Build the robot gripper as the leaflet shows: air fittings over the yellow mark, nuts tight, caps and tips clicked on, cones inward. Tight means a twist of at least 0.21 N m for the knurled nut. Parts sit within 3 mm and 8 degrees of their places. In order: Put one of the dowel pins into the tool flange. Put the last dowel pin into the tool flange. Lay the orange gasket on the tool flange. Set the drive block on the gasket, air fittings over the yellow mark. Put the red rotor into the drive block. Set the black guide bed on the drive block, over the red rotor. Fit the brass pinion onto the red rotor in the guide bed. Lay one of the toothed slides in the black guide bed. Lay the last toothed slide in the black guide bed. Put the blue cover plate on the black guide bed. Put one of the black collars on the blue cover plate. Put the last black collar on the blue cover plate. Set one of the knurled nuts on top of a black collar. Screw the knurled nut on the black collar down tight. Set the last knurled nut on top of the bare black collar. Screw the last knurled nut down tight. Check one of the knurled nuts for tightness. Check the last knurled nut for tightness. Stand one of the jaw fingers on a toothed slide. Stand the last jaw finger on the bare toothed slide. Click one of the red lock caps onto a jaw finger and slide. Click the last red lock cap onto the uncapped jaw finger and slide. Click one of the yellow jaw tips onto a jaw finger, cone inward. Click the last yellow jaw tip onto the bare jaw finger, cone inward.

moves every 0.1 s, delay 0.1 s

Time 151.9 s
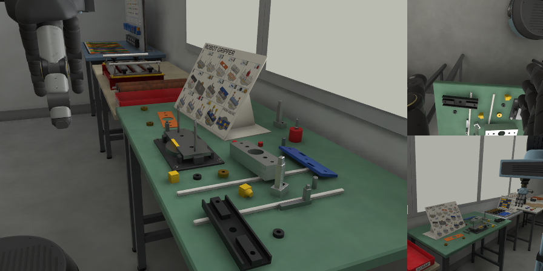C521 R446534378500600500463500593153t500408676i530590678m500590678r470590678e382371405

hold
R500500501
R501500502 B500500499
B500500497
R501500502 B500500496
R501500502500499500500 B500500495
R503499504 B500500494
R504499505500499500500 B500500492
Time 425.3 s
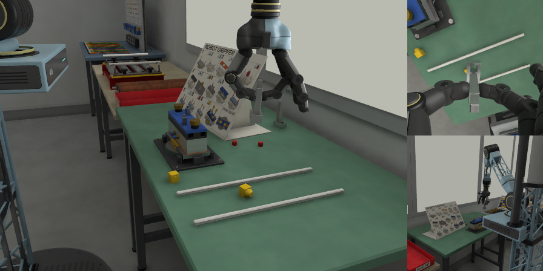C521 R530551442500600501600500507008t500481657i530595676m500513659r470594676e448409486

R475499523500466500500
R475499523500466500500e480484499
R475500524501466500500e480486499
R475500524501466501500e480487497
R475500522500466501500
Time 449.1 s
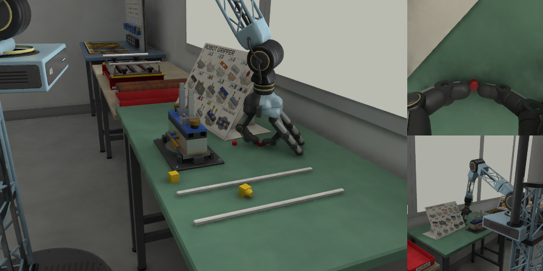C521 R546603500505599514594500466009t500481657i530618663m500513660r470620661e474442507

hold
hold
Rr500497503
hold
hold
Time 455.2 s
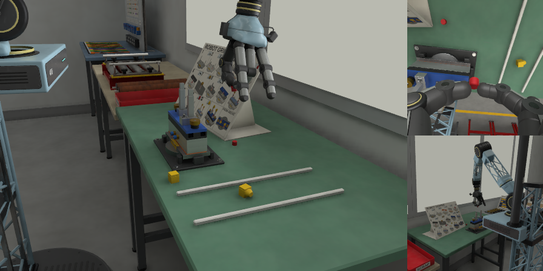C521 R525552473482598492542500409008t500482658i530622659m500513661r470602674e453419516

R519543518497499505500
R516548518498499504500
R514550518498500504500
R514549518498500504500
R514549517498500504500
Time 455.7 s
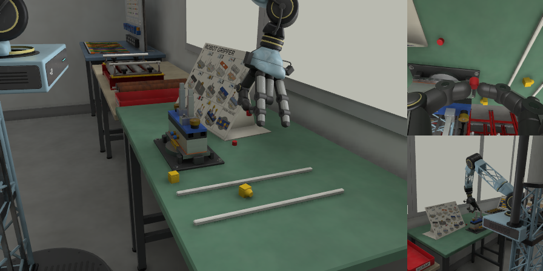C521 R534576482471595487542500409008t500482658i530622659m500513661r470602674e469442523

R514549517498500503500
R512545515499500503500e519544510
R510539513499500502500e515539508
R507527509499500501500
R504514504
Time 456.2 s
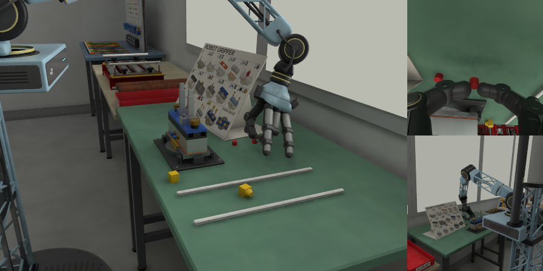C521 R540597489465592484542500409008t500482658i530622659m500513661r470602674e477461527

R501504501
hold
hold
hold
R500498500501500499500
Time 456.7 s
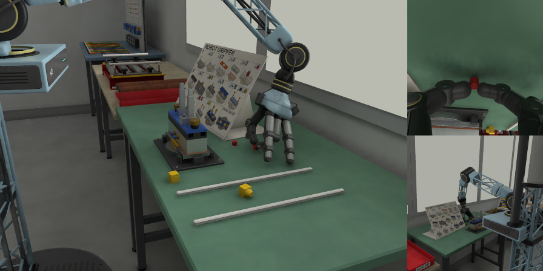C521 R541601490465592483542500409008t500482658i530622659m500513661r470602674e478464527

R502496500502500496500
R504491501505500489500
R506488502509500483500
R508491503511500478500
R509499503512500476500
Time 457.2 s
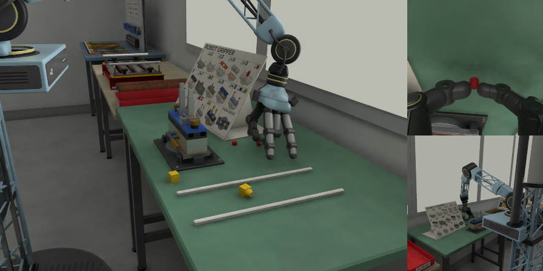C521 R544597491486599494542500409008t500482658i530622659m500513661r470602674e474450522

R508506503511500477500
R506509501509500481500
R504508501506500488500
R502505501503501494500
hold
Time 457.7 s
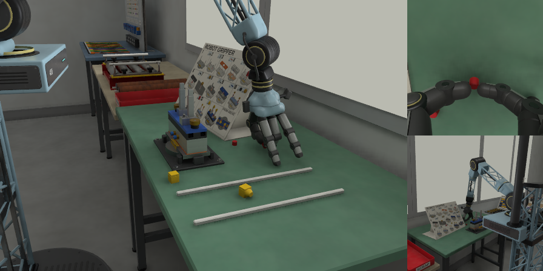C521 R548601492513599506542500409008t500482658i530622659m500513661r470603673e472439506

Ri500504496r500504497
hold
Rr500504497
R500501500i500501499r500504497
R500502500
R500503500
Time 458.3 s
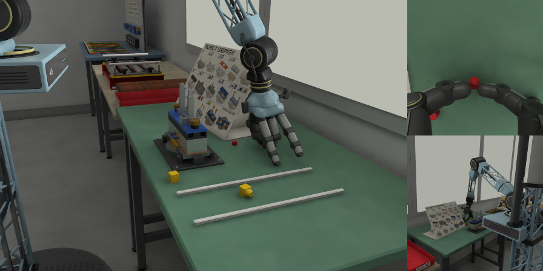C521 R548601493514599506542500409008t500482658i530626656m500513661r470603673e472439506

R500504500
R500500500500500500500
R500499500501500500500
hold
Rr500504497
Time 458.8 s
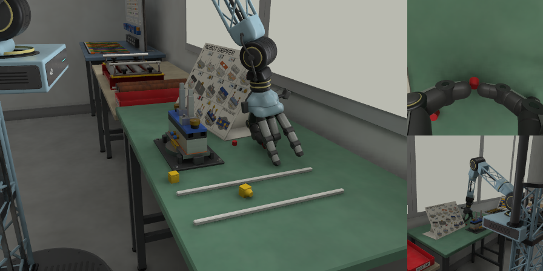C521 R548601493514599506542499409008t500482658i530625656m500513661r470603673e472439507

hold
R500501500r500504497
hold
R500500500501500502500
R500499500500500504500
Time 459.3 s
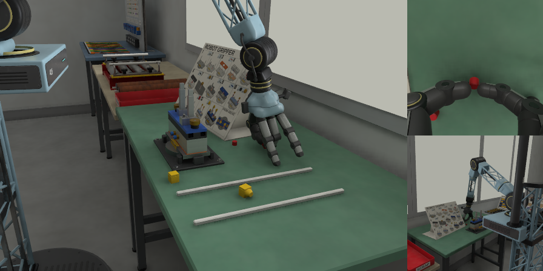C521 R548601492514599506542500409008t500482658i530625656m500513661r470602674e472439507

R501498500498500507500
R502498501496500510500
R502499502495500514500r500504497
R502500501494500516500
R502502500493500516500r500504498
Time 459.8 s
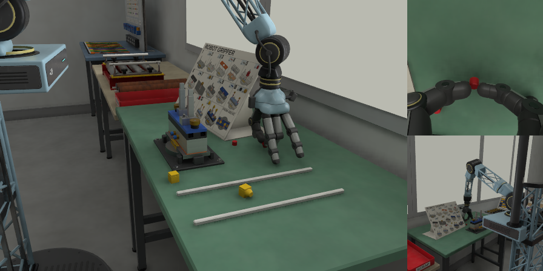C521 R548600493494600499542502409008t500482658i530625656m500513661r470600675e474448518

R502503501493500516500
R502503501494500515500
R502502500494500514500
R501502500496499511500
R500502500497499507500
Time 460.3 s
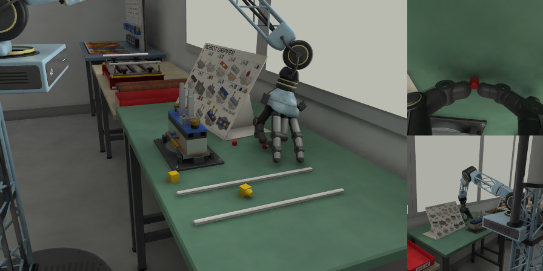C521 R548601493470595489541503409008t500482658i530625656m500513661r470603674e480465523

R500502500
R500501500500500501500
R500500500
hold
hold
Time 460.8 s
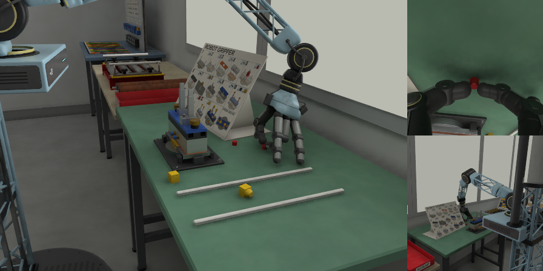C521 R548602493467594488541503409008t500482658i530625656m500513661r470603674e481467523

R500501500
R500502500
R500502500
R500502500
R500502500
R500502500
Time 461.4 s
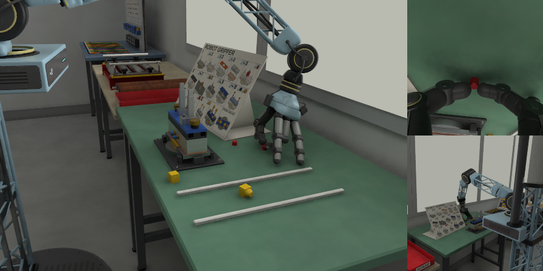C521 R548602493467594488541503409008t500482658i530626656m500513661r470603674e481468523

R500500500i500499501r500504497
Ri500497503
hold
Ri500497503r500504497
Ri500497503r500504497
Rm500489494
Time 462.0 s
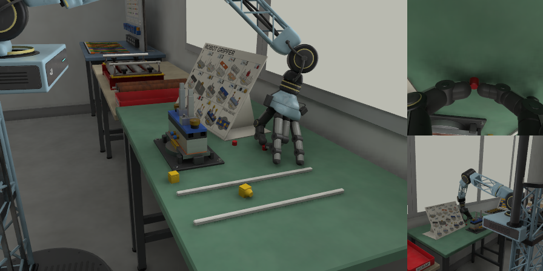C521 R548602493467594488541503409008t500482658i530625657m500513661r470601675e481468523

Rt500511494i500498502m500490495r500504498
Rt500505498i500499501m500495498r500503499
Rt500499500i500500499m500499499r500501499
Rt500498500m500499499
Rt500498500m500500499
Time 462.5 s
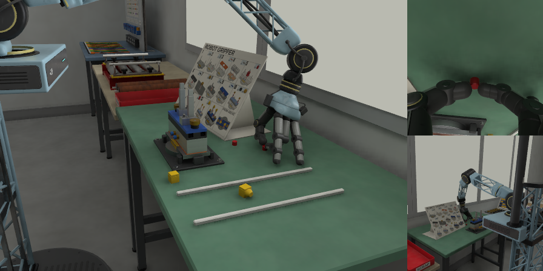C521 R548602493467594488541503409008t500482659i530625656m500514661r470601674e481468523

Rt500498500m500501500
Rt500497500i500502499m500504500r500505498
Rt500495500m500507500r500509495
Ri500500501m500507500r500515490
Ri500497503m500504500r500515489
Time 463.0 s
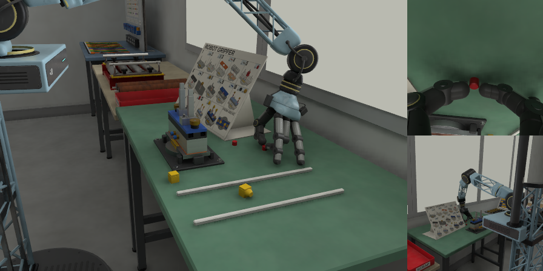C521 R548603493467594488541503409017t500478659i530628654m500518660r470607671e481468523

Rr500513490
Rr500509493
Ri500498502r500505495
Ri500498502
Rt500501500r500504496
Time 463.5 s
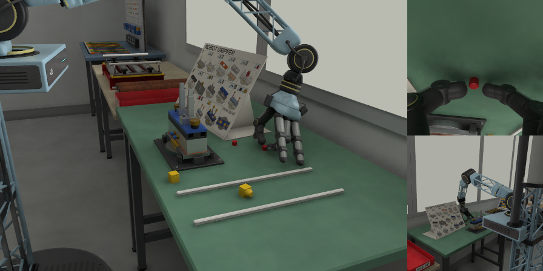C521 R548602493467594488541503409022t500476658i530625657m500521661r470621660e481468523

R499499500i500498501r500503497
R499498500r500503497
R499496500501500498500i500497502r500503497
R499495500503500493500i500496503r500503497
R499494500506500487500i500504495r500503497
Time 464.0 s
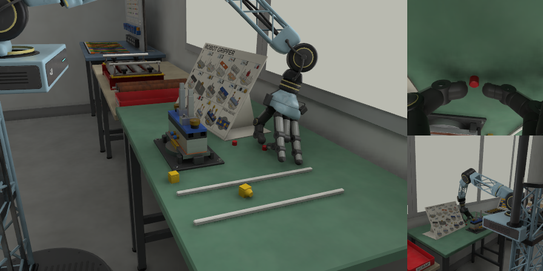C521 R548601493469595489541502409021t500477658i530619662m500521661r470618663e480464523

R498493499509500481500r500503497
R498494499510500477500r500504497
R497494499510501476500i500507494
R497495500507501481500i500503498
R498497499505500488500i500505496r500505496
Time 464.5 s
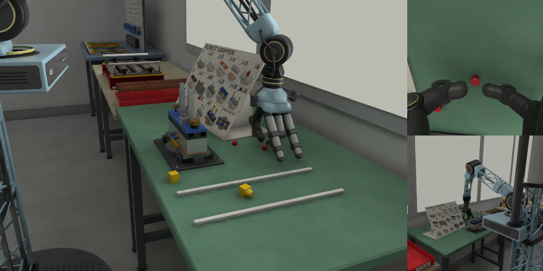C521 R548599493504600503542501409021t500477658i530621660m500521661r470619662e472441512

R500499501503500494500r500505496
hold
R500499500r500502498
Rr500502498
hold
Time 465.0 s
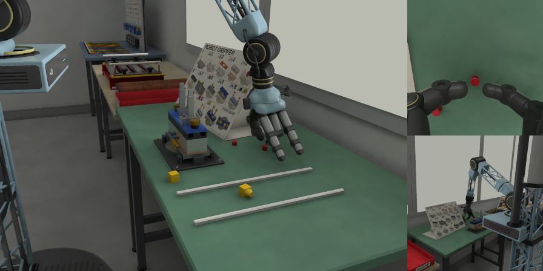C521 R548598493512599506542501409021t500477658i530623658m500521661r470623659e471438507

Rr500503497
R500501500
R500503500
R500506499499500499500
R501510499
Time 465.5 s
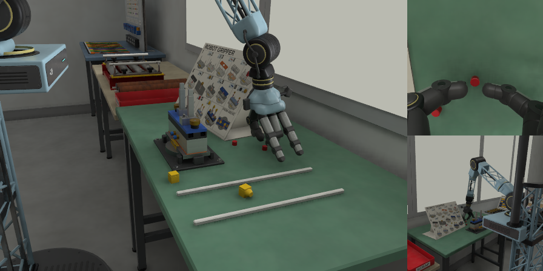C521 R548599493512599506542501409021t500477658i530623658m500521661r470622659e471438507

R501511500
R501509499
R499505499
R499501500
hold
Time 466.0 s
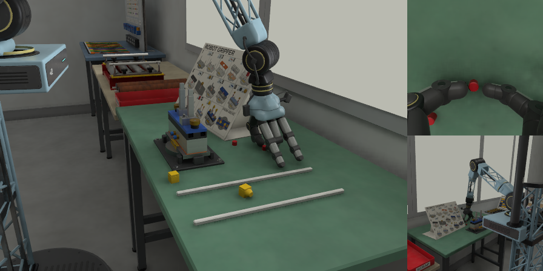C521 R548603492513599506542500409021t500477658i530623658m500521661r470622659e473441507

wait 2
Rt500503500m500497500r500503497
Rt500505500m500494500
hold
Rt500504500m500494500r500503497
Rt500504500m500494500
Rt500501498i500501499m500496497r500503497
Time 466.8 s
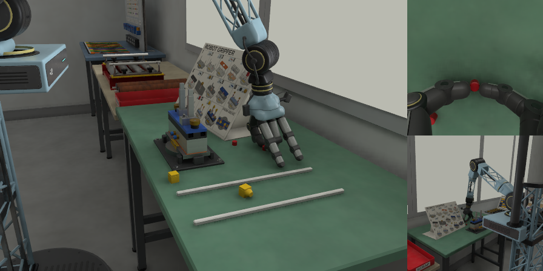C521 R548603493513599505542500409010t500482659i530623658m500515661r470621660e473441507

Ri500499501m500495496r500501499
Rt500504497i500498502m500493496r500500499
Ri500498502m500495498r500499500
Ri500498502
Ri500497502m500494498r500502498
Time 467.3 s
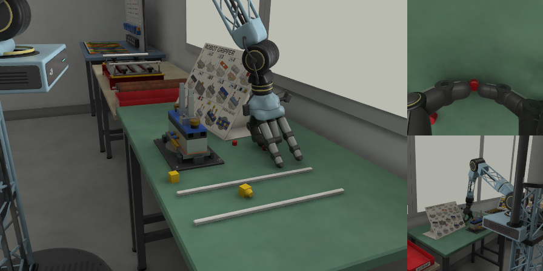C521 R548603493513599505542500409009t500482658i530621661m500513660r470616665e473441507

Ri500497502r500502498
hold
Rt500505498i500495504m500493497r500502498
R500501501i500494504
hold
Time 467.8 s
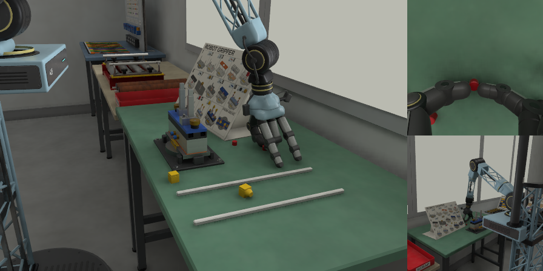C521 R548603493513599505542499409009t500482658i530614666m500513660r470614666e473441508

Rt500506497i500496502m500492496r500502498
Ri500497502m500491496r500502499
hold
R500500500t500507496i500497502m500490495r500501499
R500498500t500508496i500496502m500489495
R500496500i500496503m500488494r500499501
R500495500
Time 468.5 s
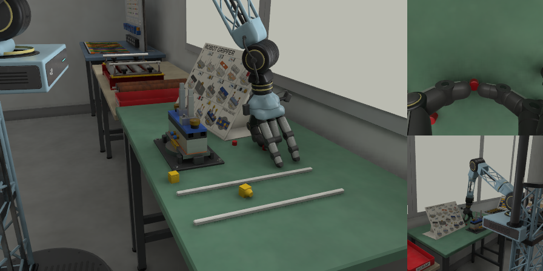C521 R548602493513599505542499409008t500482658i530607670m500513660r470612667e473440508

R500494500t500509495i500496502m500486493r500500499
R500493500t500510494m500485492
R500494500i500497502m500484491r500499500
R500496500t500511494i500497502r500502499
Ri500496502m500483490r500503498
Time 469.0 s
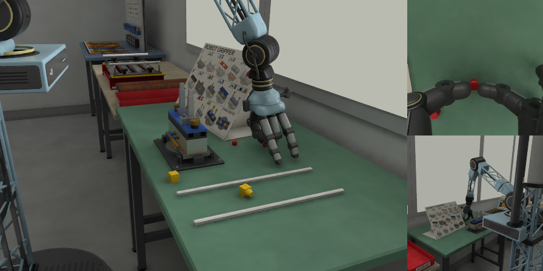C521 R548599493513599505542500409008t500482658i530602673m500513661r470606671e471439508

Rt500512493m500482490r500503498
Ri500496502
hold
R500498500
R498495499i500498501m500482489r500501499
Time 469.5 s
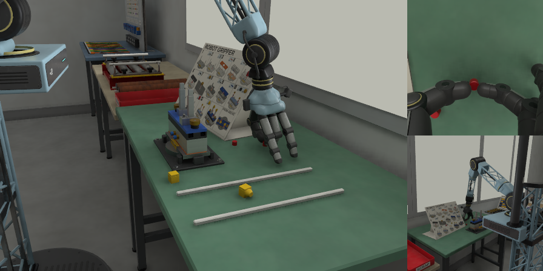C521 R548599493513599505542500409008t500482659i530596676m500513661r470607671e471438508

R496488498
R491475497
R486462496
R482452495
R480448495
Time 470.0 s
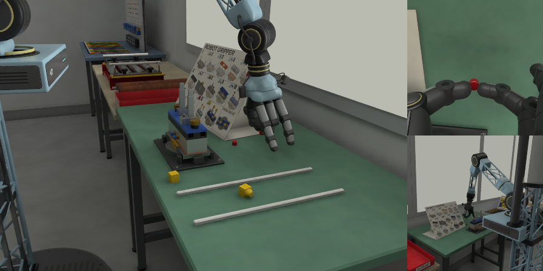C521 R544587491513599506542499409008t500482659i530595676m500513661r470603673e466430507

R481447495
R481446494e463466504
R481446495
R479448495
R476452493
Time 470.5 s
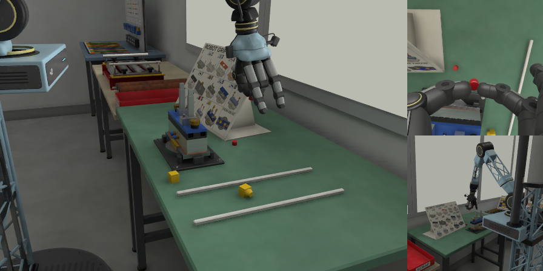C521 R533556488514599506542499409008t500482659i530595676m500513661r470603673e442408507

R471460491499500502500
R463473489
R455486487
R448495486
R445499484499500501500
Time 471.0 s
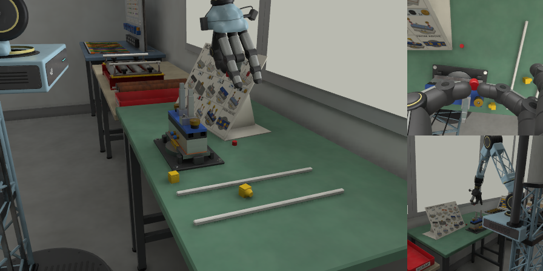C521 R512544483513599505542499409008t500482659i530595676m500513661r470603673e422395501

R445501485
R450503486
R460508488
R472512491
R485511496
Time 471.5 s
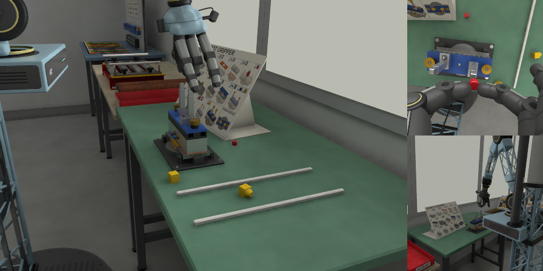C521 R490546476513599504542499409008t500482659i530595676m500513661r470603673e410389495

R494507499499500501500
R499503500
hold
hold
hold
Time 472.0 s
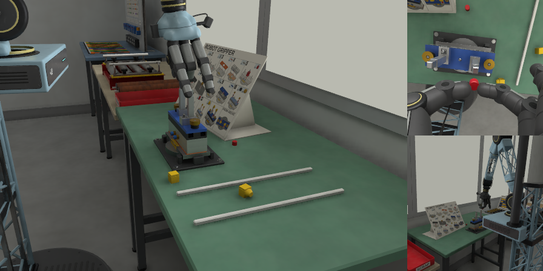C521 R488548476512599503542498409008t500482659i530595676m500513661r470603673e410389495

hold
R500502500
R499505499499500500500
R498512499
R498519500499500500500
R499527500
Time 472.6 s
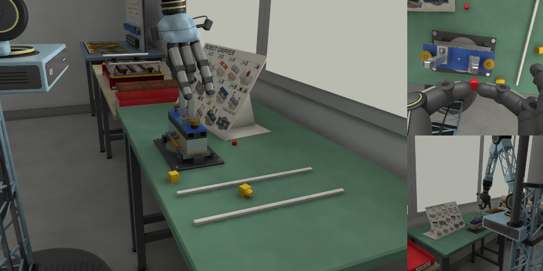C521 R487552475512599502542497409008t500482659i530595676m500513661r470603673e414391496

R500530500
R500529500
R500524500
R501516500
R501509500
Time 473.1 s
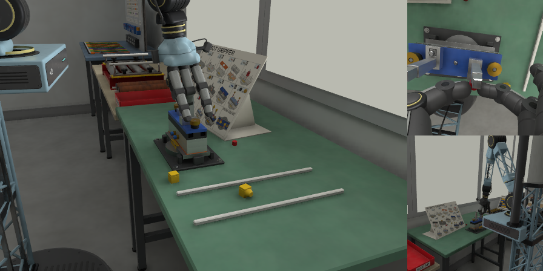C521 R487566475512599502542497409008t500482659i530595676m500513661r470603673e427396495

R500504501
hold
R500500500
hold
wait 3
R500501499500500499500
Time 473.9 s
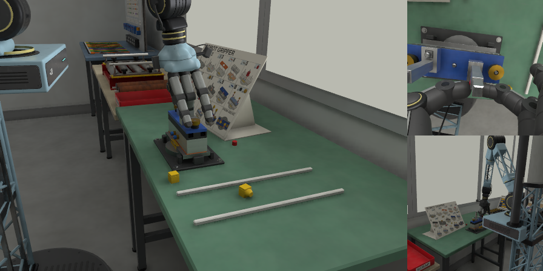C521 R487568476512599502542497409008t500482659i530595676m500513661r470603673e428397494

R501502499
R500504500
R500505500
R500505500
R500503500
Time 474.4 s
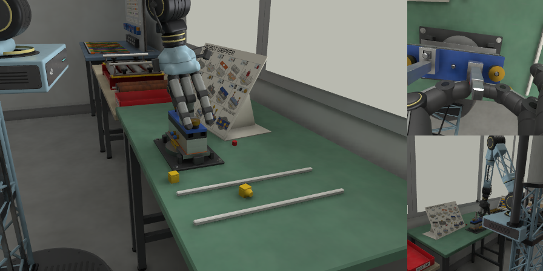C521 R488570475513599502542496409008t500482659i530595676m500513661r470603673e430398493

hold
hold
hold
R499502499501500500500t500516490m500477484
R499504500m500475483
R499505499t500517489m500474483
